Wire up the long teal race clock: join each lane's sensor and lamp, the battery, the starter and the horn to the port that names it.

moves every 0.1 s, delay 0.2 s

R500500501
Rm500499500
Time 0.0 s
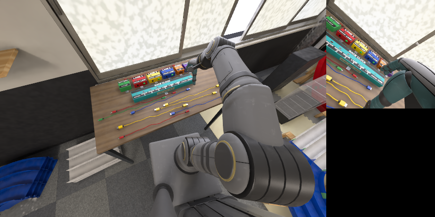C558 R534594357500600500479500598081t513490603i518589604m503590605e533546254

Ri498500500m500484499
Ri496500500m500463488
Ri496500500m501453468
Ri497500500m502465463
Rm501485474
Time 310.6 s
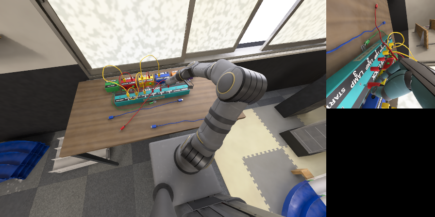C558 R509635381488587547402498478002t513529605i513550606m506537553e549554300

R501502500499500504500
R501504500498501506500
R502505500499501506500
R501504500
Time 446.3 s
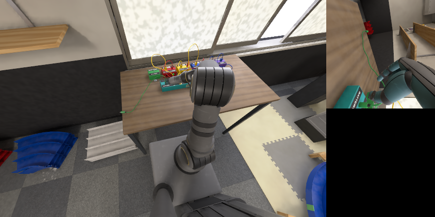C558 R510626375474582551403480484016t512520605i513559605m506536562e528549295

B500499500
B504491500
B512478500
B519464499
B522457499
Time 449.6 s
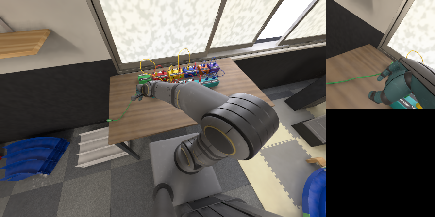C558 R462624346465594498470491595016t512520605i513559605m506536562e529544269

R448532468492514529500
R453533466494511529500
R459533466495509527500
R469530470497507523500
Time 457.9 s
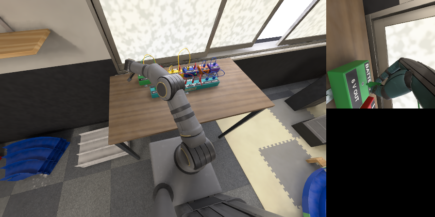C558 R462636413547584528452498588002t514530605i513550606m506538553e506576321

R501499500
hold
hold
R501499499
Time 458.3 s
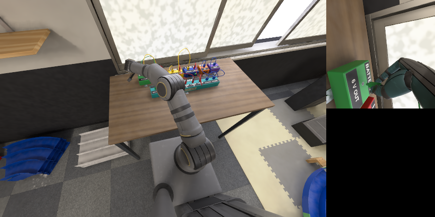C558 R462636413547584528452498588002t514530605i513550606m506538553e506576321

hold
hold
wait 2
R501501502496500501500
R501503502492500501500
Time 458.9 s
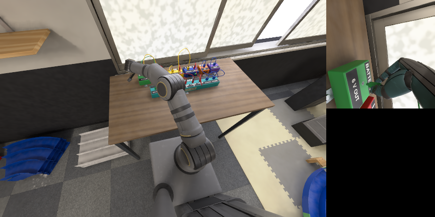C558 R463636412546584528452498588002t514530605i513550606m506538554e507576321

R501504503492500501500
hold
R501503501
R501503500
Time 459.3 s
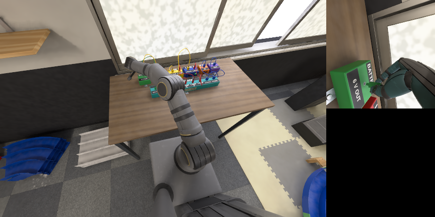C558 R462637413546586522452503588002t514530605i513550606m506538554e507579323

R501504500
R500504500
R500503500
hold
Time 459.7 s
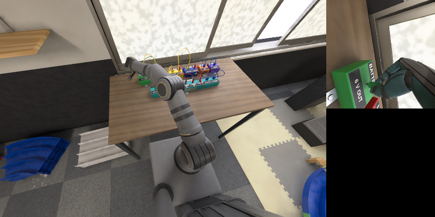C558 R463638413546586521452504588002t514530605i513550606m506538554e507579323

Rt501510497i502490497
Rt501512496i502488496
Rt501513495i502487495
Rt502516494i503484494m500500499
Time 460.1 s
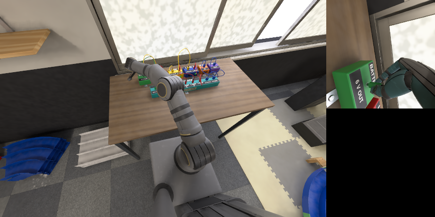C558 R462639413546586521452504588002t513530605i513550606m506538554e506580323

R502502500t502517493i503482493
R502503499501501501500
R502504499502501501500
R501504499502501501500t502517494
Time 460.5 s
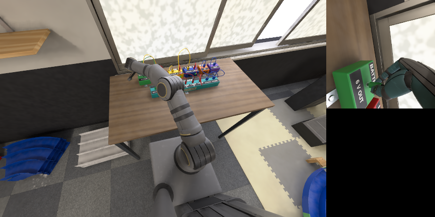C558 R462639413546586521452504588001t513530605i513550606m506538553e506580323

R501505499502501501500
hold
R502505499501501501500
hold
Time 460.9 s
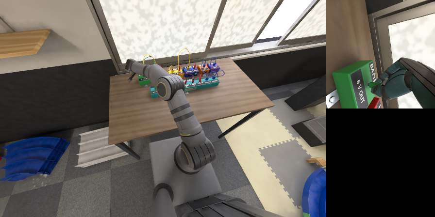C558 R462639413545586523453500588001t513531604i513550606m506538553e506579323

R501504500
hold
hold
hold
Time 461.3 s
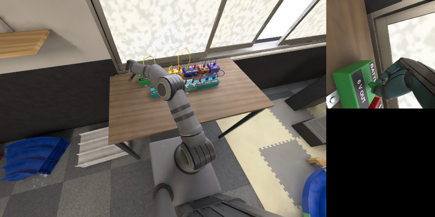C558 R462640413544587524454499589001t513531604i513550606m506538553e507578323

R502508499502502501500t504520492i504479491
R502513498506503503500t505529485i506470484m500500501
R502517497508504504500t506532483i507467482
R502519497508504504500i507467481
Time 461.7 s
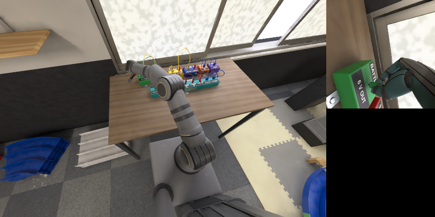C558 R463640413544586525455498589000t512531604i513550606m506538553e506578323

R503517498505503503500m500500499
Rt506531483
hold
hold
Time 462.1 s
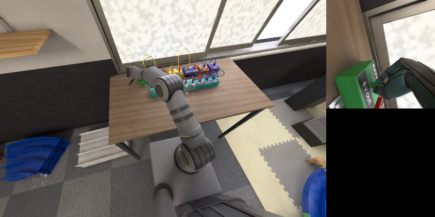C558 R462642412541586531459487590000t510533603i513551606m506538553e505576321

hold
R502505501t506522490i505472487
R501499501t502508497i502490497
R501497501t500499500i500501500
R500497500i499500500
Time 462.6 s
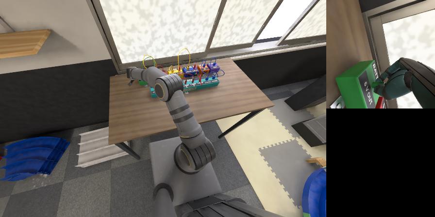C558 R462642412541586532459486590000t508534603i513552606m506538552e505575320

R498498498i499500500
R494497494t500499500i500500499
R490489488t500496500i500503499m500500501
R487479482t502488500i500508498m500500503
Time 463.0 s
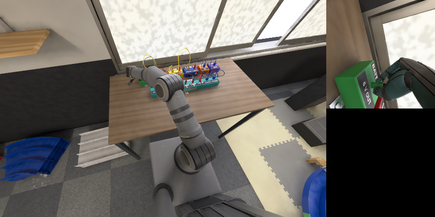C558 R462641411541586530459488590002t509532603i512554607m506538552e505575319

R490472473t503483501i500513499m500499503
R494472464t503481501i500514500m499499507
R501475453m499499506
R506478445i500504500m500500505
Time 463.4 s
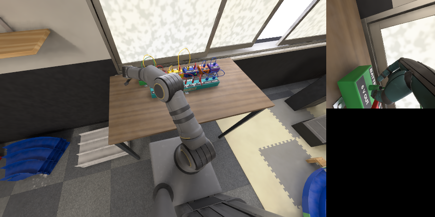C558 R458636406541586531459487590016t510522604i512562605m506537555e504571316

R511481439t501497500m500500503
R513482436
R514481435
R514480438
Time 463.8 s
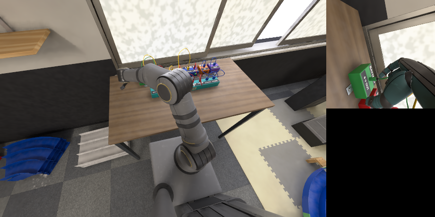C558 R459628389541586531459487590032t512509604i512570605m505536561e508559305

R512475444
R511470453
R510461465
R510455476
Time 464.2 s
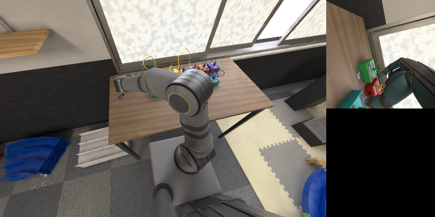C558 R463621368540586531459487590033t513508604i512570605m505536562e516549290

R514451483
R518452485
R523458486
R523468487
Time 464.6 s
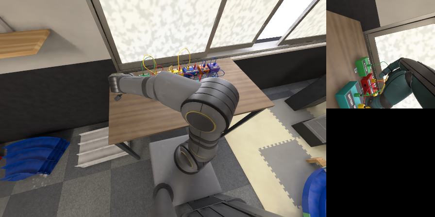C558 R466607357541586531459487590033t513508604i512570605m505536562e523545279

R517481491
hold
hold
hold
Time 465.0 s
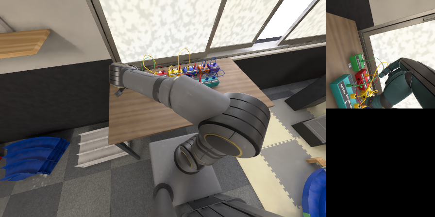C558 R473595353541586531459487590033t513508604i512570605m505536562e529544269

hold
R501500501
hold
R501500502
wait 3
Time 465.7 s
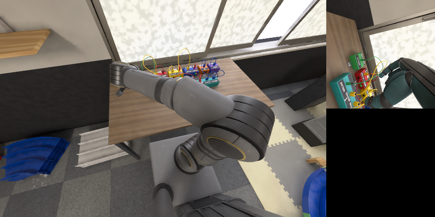C558 R474595352541586531459488590033t513508604i512570605m505536562e530544268

hold
R506502513499501500500t500506500i500494500
R512503528498502501500t500512500i500489500
R519505545497503501500t500505500i500495500
R524506556497504502500t501515497i502486497m500500498
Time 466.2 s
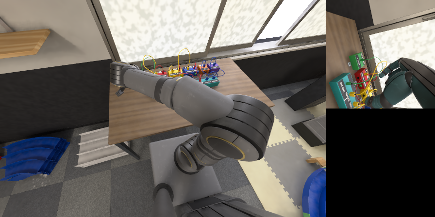C558 R474595353541586530459488590031t513509605i512569605m505536562e529544269

R527506562497504502500t500502500i500496500m500501500
R528506565496505502500i500499500
R528506565496504502500t501510498i501490498m500500499
R528507566497504503500t500500501i500501500m500500501
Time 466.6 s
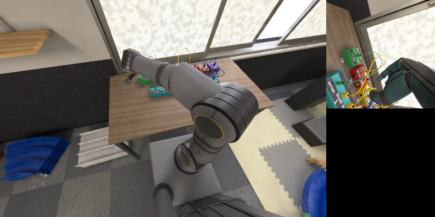C558 R481597370541588525463491593012t513522603i514556604m505536561e526544277

R529507565497504503500t500507499i500494499m500499500
R528507565497505503500t499495501i499506502m500500501
R528507564497505502500i499504501
R527508562497504502500
